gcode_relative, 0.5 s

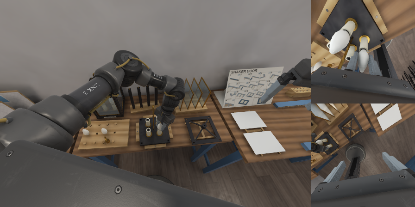R 427 -309 506, 0 0 -100, 0 -100 0, 110. L 444 71 130, -29 17 -94, -52 -85 1, 30. Base. Head 14 52. Camera 123 18 773, 60 15 -79, 25 -97 0

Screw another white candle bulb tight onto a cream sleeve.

T2 G91 G1 X-1.8 Y-0.8 Z-0.2 A-0.4 B-0.4 C-61.7 S25.5
